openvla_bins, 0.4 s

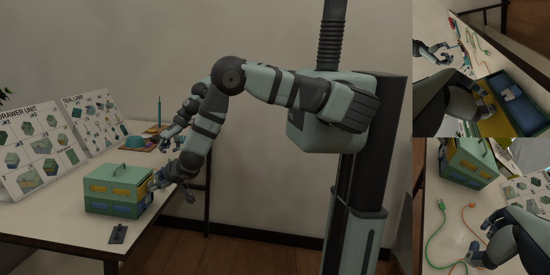R -145 61 1278, -4 96 28, -87 11 -49, 15, tips 14 20 90, 14 59 91, 5 37 63, -8 34 56. L -171 159 1028, -81 54 25, -13 26 -96, 8, tips 13 -23 105, 13 -51 106, 6 -37 56, -9 -35 50. Base. Camera 1323, 4 -96 -27

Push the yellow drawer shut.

119 131 203 128 159 136 48 128 128 128 128 128 128 128 128 128 128 128 128 117 127 130 128 128 128 0 128 128 128 128 128 128 128 128 128 128 128 128 128 128 128
